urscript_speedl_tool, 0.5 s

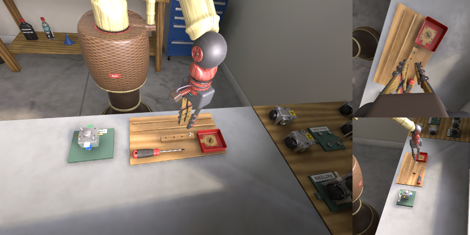R 102 469 365, -1 100 -1, 62 0 -79, 21. Camera 601, 10 77 63, 99 -13 0

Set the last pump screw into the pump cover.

speedl(in_tool([0.049, 0.026, 0.101, 0.00, 0.01, -0.32]), a=5)
rq_move(215)
